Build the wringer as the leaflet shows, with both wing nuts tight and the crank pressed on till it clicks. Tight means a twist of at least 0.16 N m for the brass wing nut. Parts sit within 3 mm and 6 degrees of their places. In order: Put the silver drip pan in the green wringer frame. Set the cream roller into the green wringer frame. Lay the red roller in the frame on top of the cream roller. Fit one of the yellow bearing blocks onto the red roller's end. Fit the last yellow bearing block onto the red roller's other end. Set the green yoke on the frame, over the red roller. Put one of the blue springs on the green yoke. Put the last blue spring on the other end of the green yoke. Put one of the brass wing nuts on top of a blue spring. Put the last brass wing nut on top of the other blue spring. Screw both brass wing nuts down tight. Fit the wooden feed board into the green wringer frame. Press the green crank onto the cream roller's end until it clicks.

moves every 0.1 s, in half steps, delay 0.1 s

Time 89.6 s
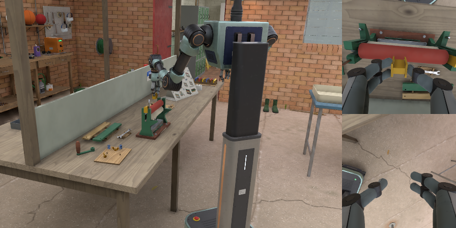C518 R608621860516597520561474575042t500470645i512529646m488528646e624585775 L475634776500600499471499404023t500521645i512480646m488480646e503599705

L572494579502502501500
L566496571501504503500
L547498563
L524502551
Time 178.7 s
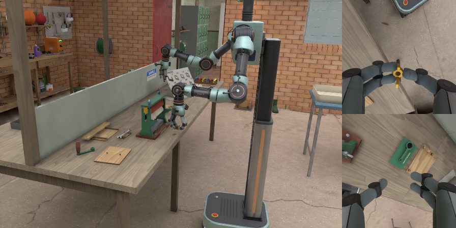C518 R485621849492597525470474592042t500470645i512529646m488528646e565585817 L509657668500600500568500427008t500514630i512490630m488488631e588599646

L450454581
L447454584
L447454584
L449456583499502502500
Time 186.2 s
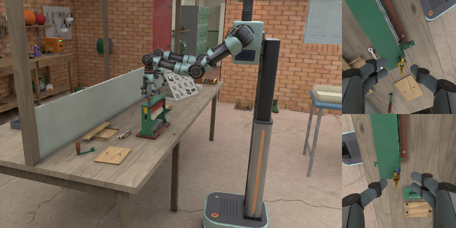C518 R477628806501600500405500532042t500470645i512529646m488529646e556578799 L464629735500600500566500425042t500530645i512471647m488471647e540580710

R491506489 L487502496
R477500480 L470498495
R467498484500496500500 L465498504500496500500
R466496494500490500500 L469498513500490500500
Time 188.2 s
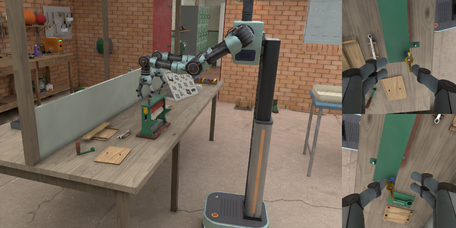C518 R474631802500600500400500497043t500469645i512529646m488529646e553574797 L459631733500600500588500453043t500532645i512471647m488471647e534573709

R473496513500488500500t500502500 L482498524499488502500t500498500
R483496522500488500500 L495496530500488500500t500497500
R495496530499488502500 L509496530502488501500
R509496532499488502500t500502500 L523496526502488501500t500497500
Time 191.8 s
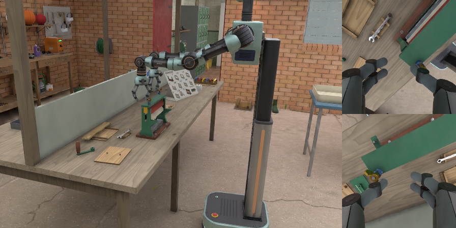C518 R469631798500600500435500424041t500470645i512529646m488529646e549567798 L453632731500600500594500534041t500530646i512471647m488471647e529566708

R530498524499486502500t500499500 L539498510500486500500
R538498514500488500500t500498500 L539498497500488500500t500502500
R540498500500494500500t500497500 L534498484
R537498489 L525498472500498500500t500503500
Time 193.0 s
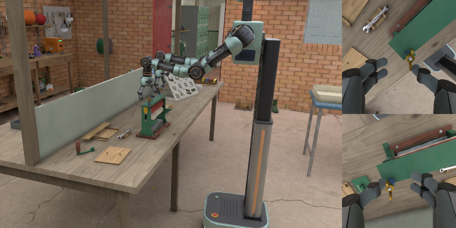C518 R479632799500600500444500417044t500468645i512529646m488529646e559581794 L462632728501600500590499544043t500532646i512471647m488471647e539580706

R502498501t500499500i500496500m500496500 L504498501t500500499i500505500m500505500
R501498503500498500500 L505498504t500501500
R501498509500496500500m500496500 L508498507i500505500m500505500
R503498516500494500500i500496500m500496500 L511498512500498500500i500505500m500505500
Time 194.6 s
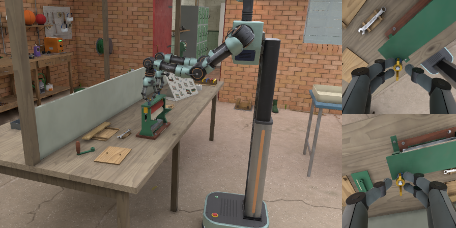C518 R479634806500600500452500412020t500479646i512516647m488516647e559581799 L466634734500600500588500548018t500520645i512485647m488485646e542582710

Rt500505500i500494500m500495500 Lt500495500i500500499m500505500
Rt500505500i500499500m500499500 Lt500495500m500505500
Rt500505500 Lt500495500i500499500m500505500
Rt500505498i500494498m500495498 Lt500493497i500507498m500506497
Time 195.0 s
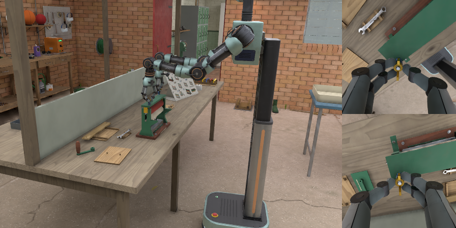C518 R479634806500600500453500412010t500485646i512512647m488512647e559581799 L465634734500600500588500548009t500514646i512486646m488490647e542582710

Rt500516492i500484493m500485493 Lt500482491i500517494m500515493
Rt500525485i500476488m500476488 Lt500480489i500519492m500517491
R504498499500506500500t500526485i500476488m500477489 L503496499500504500500
R504496499499514502500t500520490i500482492m500483493 L504496499500514500500t500480490i500517493m500515493
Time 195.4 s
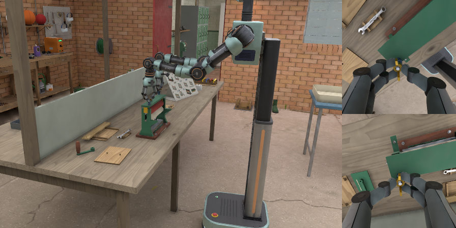C518 R479634806500600500452500412005t500488645i512509646m488510646e559581799 L466634734500600500588500547004t500512645i512488646m488492646e542582710

R504496499500530500500t500519490i500483492 L504496499500532500500t500481490
R504496499500550500500m500482492 L504496499500550500500
R504496499500566500500m500481491 L503496499500564500500
R504496499500574500500 L504496499500572500500
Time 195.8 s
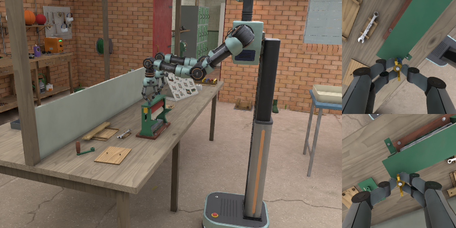C518 R479634806500600500433500425004t500488645i512508646m488511646e559581799 L466634734500600500597500526004t500511644i512488646m488493646e542582710

R504496499500576500500 L504496499500576500500
R504496499500576500500 L504496499500576500500
R504496499500578500500 L504496499500576500500t500478488i500520491m500517492
R504496499500576500500 L504496499500574500500t500476486i500523489m500519490
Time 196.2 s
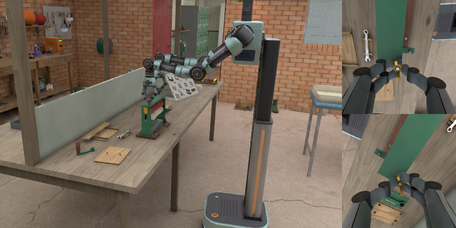C518 R479634806500600500404500473004t500488645i512508646m488511646e559581798 L465634733500600500596500470004t500511644i512488646m488492646e542582710

R504496499500574500500 L504496499500572500500t500473484i500525488m500521489
R504496499500570500500 L504496499500566500500
R506496500500560500500t500521488m500479490 L504496499500558500500
R506496500500550500500t500524486i500484491m500476488 L507496498500548500500i500526487
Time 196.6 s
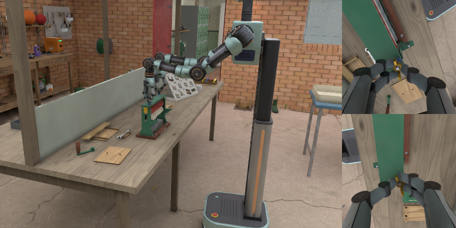C518 R479634805500600500406500534004t500488645i512506646m488512647e559581798 L465634733500600500563500422003t500511644i512487646m488494645e542582709

R506498500500542500500t500526484i500483491m500473486 L507496498498540499500
R506496500500538500500t500526484m500472485 L507496498498538499500
R508496500500538500500 L507496498498536499500i500527486m500518490
R508496500500538500500m500471485 L507496498500536500500
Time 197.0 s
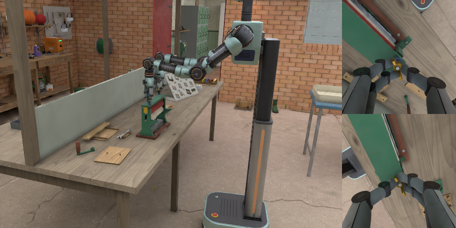C518 R479634805500600500420500561003t500488644i512504645m488513647e559581798 L465634733500600500537500407003t500511644i512486647m488495645e542582709

R506496500500536500500 L509496499500536500500
R508496500500536500500 L509496499498534499500i500529485m500516491
R510498503500530500500i500488493m500469483 L509498499498528499500
R511498504499522497500i500491495m500468483 L513498500499522497500i500531484m500512494
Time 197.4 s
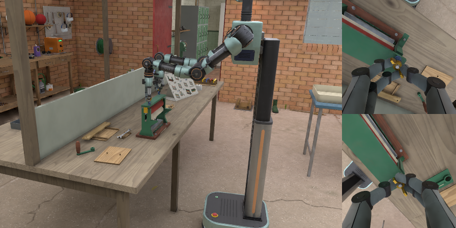C518 R478634805500600500439499579001t500489644i512500643m488514647e559581798 L464634733499600500513500401001t500510644i512485647m488499643e542582709

R513498504498512499500i500494497m500467482 L513496498498512499500i500532484m500509495
R511498504500506500500
L513498500
Rm500467483
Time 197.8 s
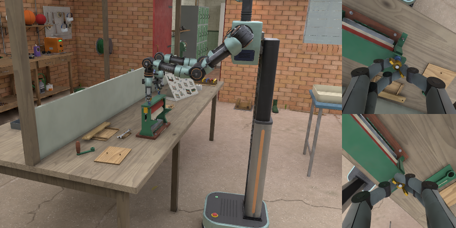C518 R478634805500600500444500583002t500489644i512500643m488515648e559581798 L464634733499600500507500400002t500510644i512483647m488499643e541582709

R511498504 Lt500475485i500534482m500509496
R511498504499500497500t500514494i500497499m500482493 L513498500501500498500t500487493i500518493m500504498
R511498504499496497500t500499500i500499500m500499500 L513498500501496498500t500499500i500501500m500501500
R511498504500486500500t500498500i500501500m500501500 L513498500498486499500t500501500i500499500m500499500
R513500504500474500500t500498500i500503500m500502500 L513498500498474499500t500502500i500498500m500498500
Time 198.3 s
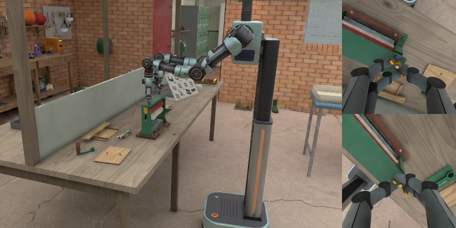C518 R478634805500600500442500582003t500488644i512501644m488516648e559581798 L464634733500600501509501400003t500511644i512483648m488498644e541582709

R513500504501470498500t500497499i500504499m500503499 L513498500498470499500t500503499i500497499m500497499
R510500503501472498500t500492500i500513500m500507499 L511498499498472499500t500508500i500493499m500487500
R508498502500478500500t500490501i500520502m500507499 L510498501501480498500t500511501i500492500m500481501
R507494504t500493501i500522502m500504499 L508496502501490498500i500497500m500479501
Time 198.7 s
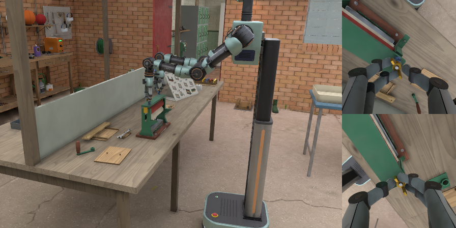C518 R479634805500600500427500569012t500483644i512506643m488520647e559581798 L465634733500600499528500404012t500515644i512479647m488492644e542582709

R506482502500496500500i500515502 L506482502i500501500m500484502
R504462501i500504501m500499500 L502460501499498502500m500496501
R501452498i500498501 L501452498m500502501
R501458496 L501458498m500504500
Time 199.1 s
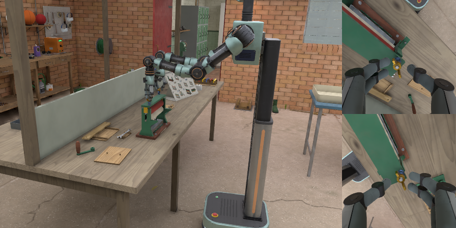C518 R480631805500600500424500565031t500477645i512526646m488524646e559581798 L466631733500600500532500405032t500524645i512476647m488473646e541582710

R503474497 L503472499m500503500
R504486499
R504494501
hold
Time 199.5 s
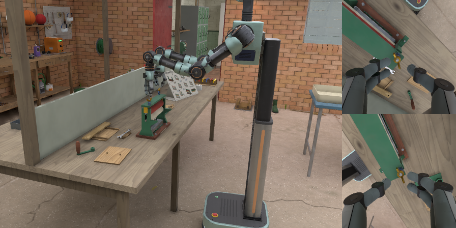C518 R479624805500600500424500565030t500476645i512523647m488523647e558580798 L465624733500600500533500405030t500524645i512477647m488477646e541581710

hold
B501501502
B504502510
B508503521
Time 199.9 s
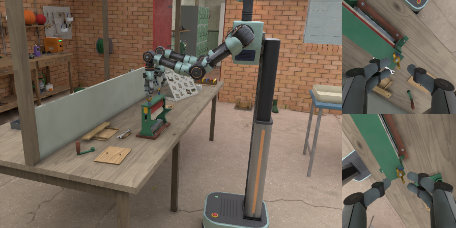C518 R479624805500600500424500565029t500476645i512523647m488523647e558580797 L465624732500600500533500406030t500524645i512477647m488477646e541581710

B513505532
B517508542
B520510551
B523511559
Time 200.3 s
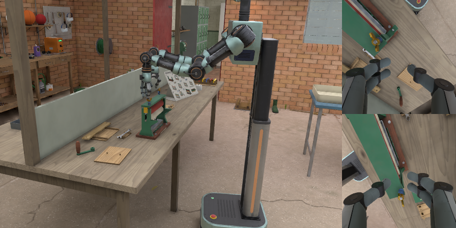C518 R469624791500600500419500558029t500476645i512523647m488523647e547580790 L461624718500600499541500409030t500524645i512477647m488477646e538580701

B526512566
B528513571
B529514574
B529515576
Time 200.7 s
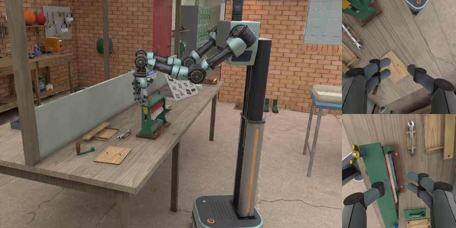C518 R447624750500600500408500538029t500476645i512523647m488523647e527580770 L457624677500600500561500421030t500524645i512477647m488477646e535581681

B529515578
B530515579
B529514575
B527513570
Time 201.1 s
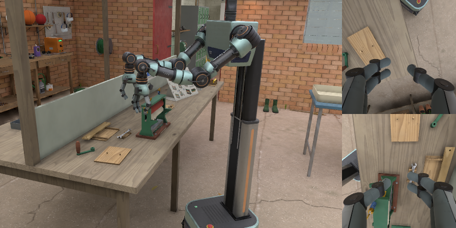C518 R436624703500600500401500515029t500476645i512523647m488523647e508580742 L462624634500600500578500437030t500524645i512477647m488477646e538581657

B525512564
B523510558
B520509551
B516507541
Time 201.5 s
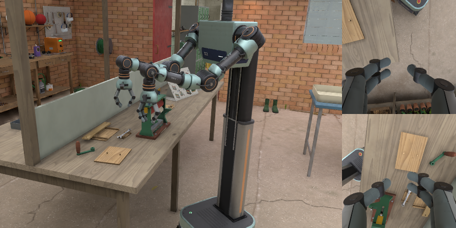C518 R435624663500600501400500496029t500476645i512523647m488523647e498580714 L474624601500600500588500453030t500524645i512477647m488477646e544581638

B512506532
B508504522
B504502510
B505498509
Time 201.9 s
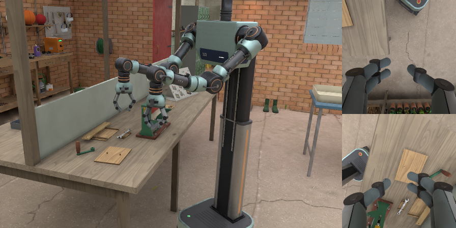C518 R437624646500600501401500488029t500476645i512523647m488523647e496580700 L481624587500600500592500461030t500524645i512477647m488477646e549581629

B512494522
B521491538
B526490545
B523492538
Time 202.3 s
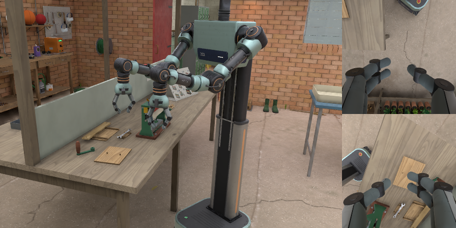C518 R438623637500600500402499481029t500476645i512523647m488523647e491580693 L485623581500600499594500467030t500524645i512477647m488477646e549580625

B514495523
hold
hold
hold
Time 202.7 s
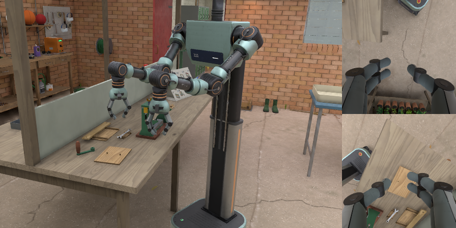C518 R434625621500600501404500474029t500476645i512523647m488523647e486580684 L487625569501600500597500474030t500524645i512477647m488477646e549581621

L504494508500500500500
hold
hold
hold
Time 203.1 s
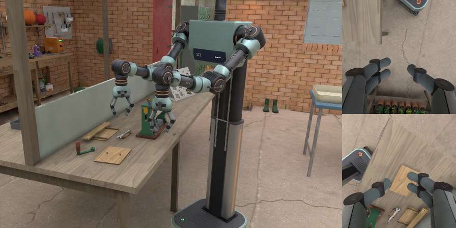C518 R436624624500600500404500474029t500476645i512523647m488523647e486580684 L488624572500600500597500474030t500524645i512477647m488477646e549580621

L504496501
hold
hold
R503500503 L503500503
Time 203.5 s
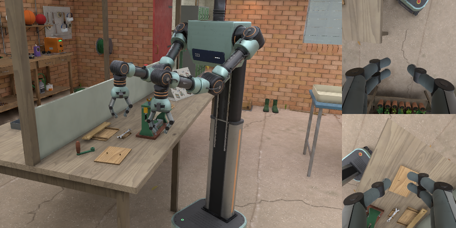C518 R436624623500600500403500474029t500476645i512523647m488523647e486580684 L488624571500600500597500474030t500524645i512477647m488477646e549580620

R500510500e492502498 L500510500e496502492
R498520499e494516498 L499520497e497516495
R499530502e494530498 L500530500e497530495
R501538503e496536499 L501538503e499536497
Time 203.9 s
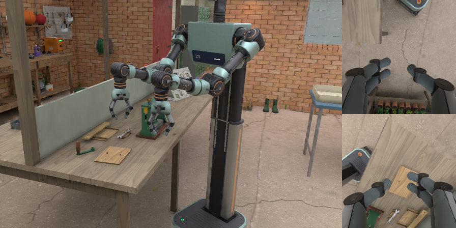C518 R436627623500600500403500474029t500476645i512523647m488523647e486582684 L488627571500600500597500474030t500524645i512477647m488477646e549582620

R503546503e496538499 L503546503e499538497
R503548503e496538499 L503548503e499538496
R503540503e496536499 L503540503e499536496
R501538503e496534499 L504538501e499536496
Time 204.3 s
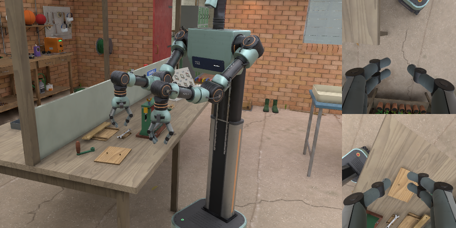C518 R436638623500600500403500474029t500476645i512523647m488523647e486591684 L488638571500600500597500474030t500524645i512477647m488477646e549592620

R502534501e495534496 L502534501e497534495
R501542503e496538499 L501540503e497538495
R501538503e496538499 L501538503e497538497
R503538503e497536497 L503538503e499538497
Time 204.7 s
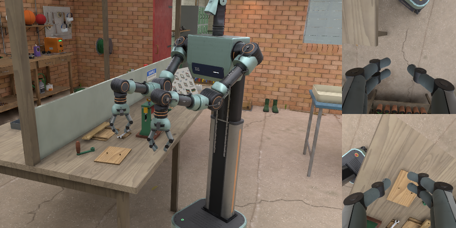C518 R436646623500600500403500474029t500476645i512523647m488523647e486600684 L488646571500600500597500474030t500524645i512477647m488477646e549601620

R504538501e497536497 L501538503e499536496
R502540501e496536499 L501540503e497536495
R501540503e494536498 L502540501e497538495
R501538503e496536499 L502538501e499536496
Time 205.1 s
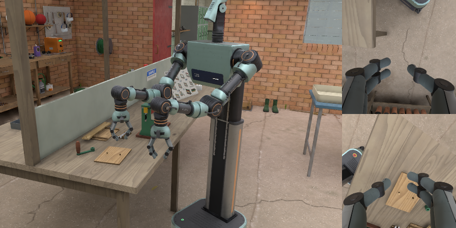C518 R436656623500600500404500474029t500476645i512523647m488523647e486609684 L488656571500600500597500474030t500524645i512477647m488477646e549610620

R501536503e496536499 L502536501e499536496
R501538503e497536497 L503538503e499538497
R501536503e497536497 L503536503e499536497
R502536501e497534497 L501536503e497534497
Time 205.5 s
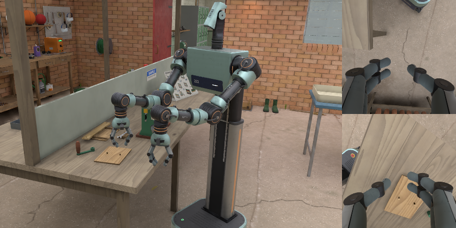C518 R436665623500600500403500474029t500476645i512523647m488523647e486618684 L488665571500600500597500474030t500524645i512477647m488477646e549619620

R502536501e497536497 L502536501e497536495
R504532501e497536497 L502532501e497536495
R503524503e497532497 L502524501e497532497
R501512503e495518496 L501512503e497518497
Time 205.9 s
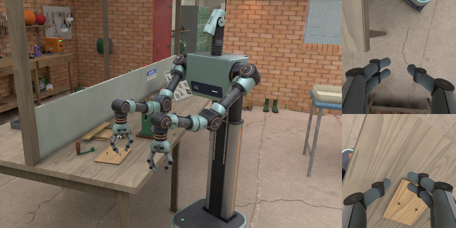C518 R436673623500600500403500474029t500476645i512523647m488523647e486627684 L488673571500600500597500474030t500524645i512477647m488477646e549628620

hold
R501498503
hold
hold
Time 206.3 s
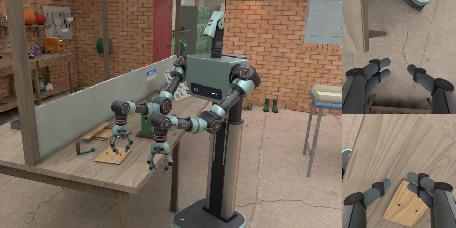C518 R436674623500600500403500474029t500476645i512523647m488523647e486630684 L488674571500600500597500474030t500524645i512477647m488477646e549630620

hold
R493496508500496500500t500492501i500507500m500507500
R485492516500492500500t500486501i500514500m500514500
R468486530500484500500t500487500
R451482543502476501500
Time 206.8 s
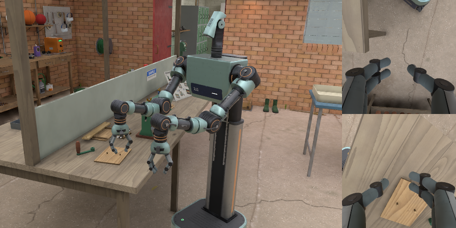C518 R434673625500600500404500471042t500470646i512529647m488529647e485630685 L488674571500600500597500474030t500524645i512477647m488477646e549630620

R437478556502468501500
R428476563503464499500
R425474567503462499500
R425472567502462501500
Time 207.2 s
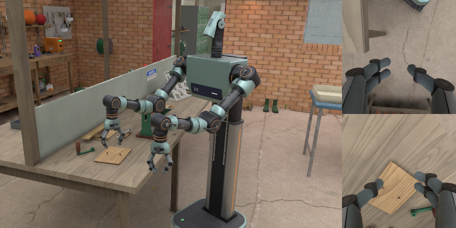C518 R420669636500600502413501450057t500462645i512537647m488536647e475628691 L488674571500600500597500474030t500524645i512477647m488477646e549630620

R427472567502462501500
R427472565502462501500
R430474570502460501500
R435474574502460501500
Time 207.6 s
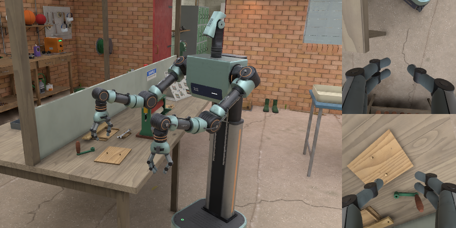C518 R403663650499600503432502427057t500462645i512537647m488537647e464624698 L488674571500600500597500474030t500524645i512477647m488477646e549630620

R440476580504460501500
R445476583502460501500
R449478589502458501500
R456480589502458501500
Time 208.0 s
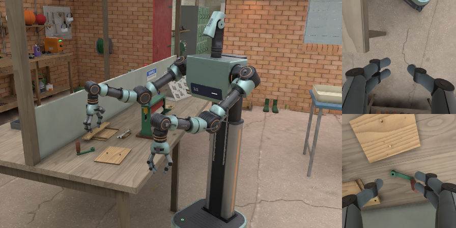C518 R389658667498600504457503410057t500462645i512537647m488537647e455619708 L488674571500600500597500474030t500524645i512477647m488477646e549630620

R457482589504460501500
R457480591504460501500
R459482592502456501500
R461486591502456501500
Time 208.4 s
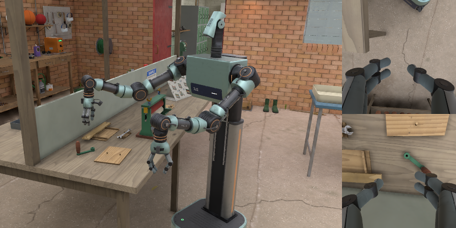C518 R378655687496600505487505401058t500462645i512537647m488537647e449617720 L488674571500600500597500474030t500524645i512477647m488477646e549630620

R472496590504454501500
R483508589504450499500
R494522588504444499500
R504534589504440501500
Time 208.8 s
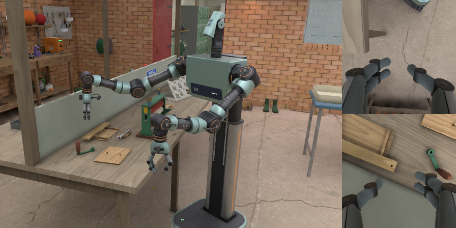C518 R372654705495600505518506402058t500462645i512537647m488537647e447615732 L488674571500600500597500474030t500524645i512477647m488477646e549630620

R513544586502438501500
R519552588504434501500
R519554586504434501500
R520552584504436499500
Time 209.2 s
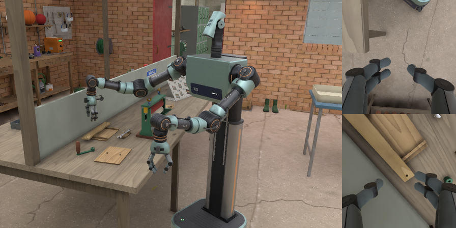C518 R372663724492600505560509420058t500462645i512537647m488537647e451620752 L488674571500600500597500474030t500524645i512477647m488477646e549630620

R520552584503438499500
R518548577502442501500
R514534557502458501500
R511518533502474501500
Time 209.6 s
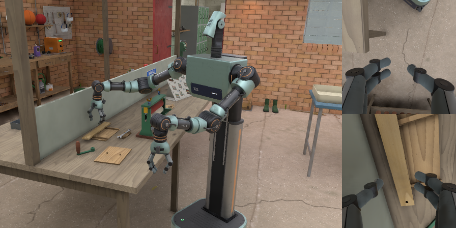C518 R376676744490599503592510462058t500462645i512537647m488537647e457618770 L488674571500600500597500474030t500524645i512477647m488477646e549630620

R506506514502488501500 L503500499
R503500503500496500500
hold
hold
